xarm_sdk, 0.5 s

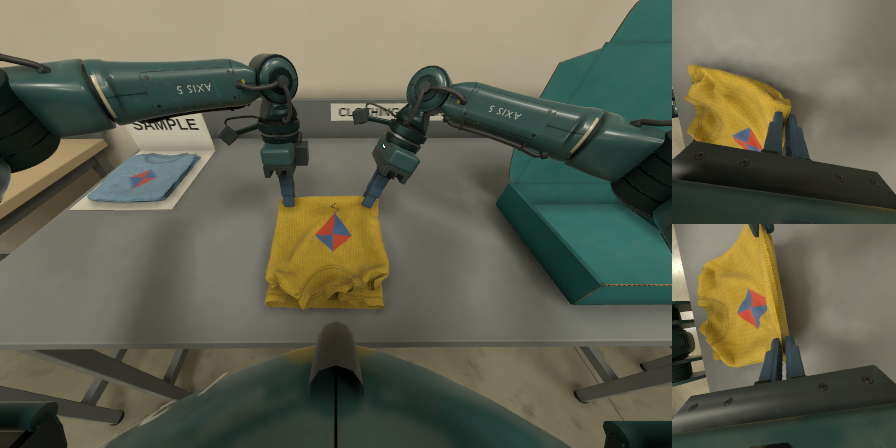R 480 -65 80, -17 40 -90, 98 2 -18, 7. L 482 95 80, -14 0 -99, 99 0 -14, 6. Base. Head 0 45. Camera 111 0 380, 71 0 -71, 0 -100 0
right.set_servo_cartesian([480.1, -65.5, 79.6, -168.5, -23.4, 86.5])
right.set_gripper_position(52)
left.set_servo_cartesian([481.7, 94.7, 80.3, -172.0, 0.0, 89.9])
left.set_gripper_position(49)
base.move(0.0, 0.0, 0.0)
head.move(0.0, 45.1)

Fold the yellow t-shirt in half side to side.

right.set_servo_cartesian([461.6, -66.2, 132.8, -168.3, -23.4, 85.5])
right.set_gripper_position(41)
left.set_servo_cartesian([463.4, 95.3, 134.2, -175.1, -0.4, 89.7])
left.set_gripper_position(44)
base.move(-0.1, -0.1, 0.0)
